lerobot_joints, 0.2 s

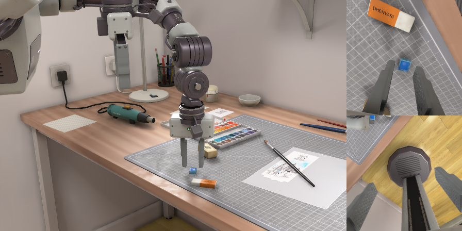R joints 123 9 -93 136 -67 24 -139, 309 -18 295, 0 0 -100, 0 -100 0, 104. L joints 90 11 -123 93 -57 -2 62, 480 70 21, 0 0 -100, -94 34 0, 32. Torso joints 716. Camera 258 -948 511, 16 93 -32, 98 -18 -3
{"right_j1.pos": 123.4, "right_j2.pos": 8.9, "right_j3.pos": -92.8, "right_j4.pos": 135.9, "right_j5.pos": -66.8, "right_j6.pos": 24.1, "right_j7.pos": -138.8, "right_grip.pos": 100, "left_j1.pos": 89.6, "left_j2.pos": 10.9, "left_j3.pos": -122.7, "left_j4.pos": 92.5, "left_j5.pos": -57.3, "left_j6.pos": -2.0, "left_j7.pos": 61.5, "left_grip.pos": 31, "t1.pos": 715.7}

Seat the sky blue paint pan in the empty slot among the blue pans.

{"right_j1.pos": 123.0, "right_j2.pos": 8.7, "right_j3.pos": -93.1, "right_j4.pos": 136.1, "right_j5.pos": -66.8, "right_j6.pos": 23.5, "right_j7.pos": -138.6, "right_grip.pos": 100, "left_j1.pos": 88.6, "left_j2.pos": 10.1, "left_j3.pos": -124.2, "left_j4.pos": 91.1, "left_j5.pos": -55.6, "left_j6.pos": -2.2, "left_j7.pos": 61.0, "left_grip.pos": 31, "t1.pos": 718.8}
